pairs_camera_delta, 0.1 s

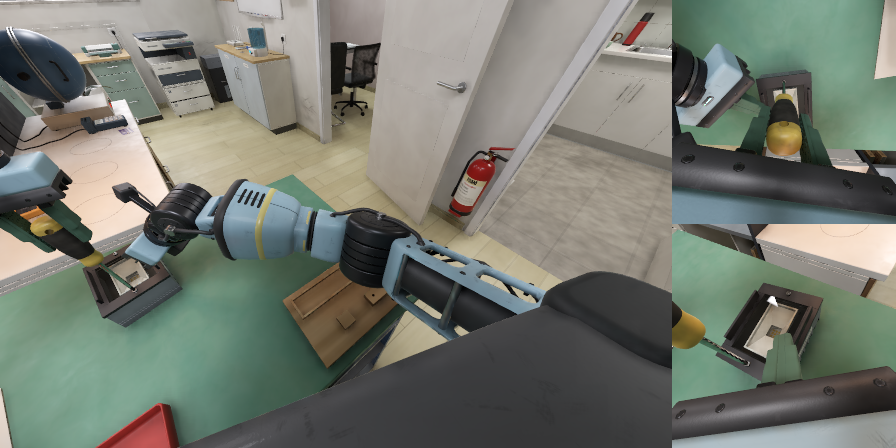R -406 57 472, -77 37 51, 11 -72 69, 0. L -419 21 346, 0 69 72, -88 35 -33, 33. Base. Head -18 47. Camera 500, 0 -69 -73

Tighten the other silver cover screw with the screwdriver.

R: position x=+0 y=+0 z=+0 grip=+1 | L: position x=+0 y=-3 z=-4 rotation rx=+0.0 ry=-6.5 rz=-6.9 grip=-33 | base forward=+0 left=+0 turn_left=+0.0 | head pan=+0.1 tilt=+0.1
